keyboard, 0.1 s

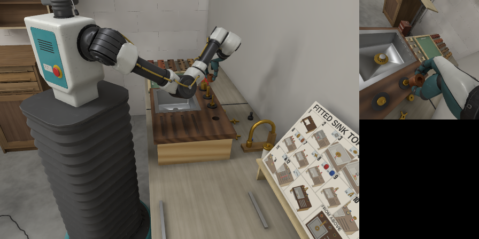R 162 508 1211, 1 100 0, -59 0 81, 28, tips 15 24 124, 24 67 125, 6 67 125, -10 43 56, -22 42 51. Base. Camera 786, 0 54 84, 100 -1 0

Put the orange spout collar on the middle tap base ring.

> s1 x15 B 2 2 0.4
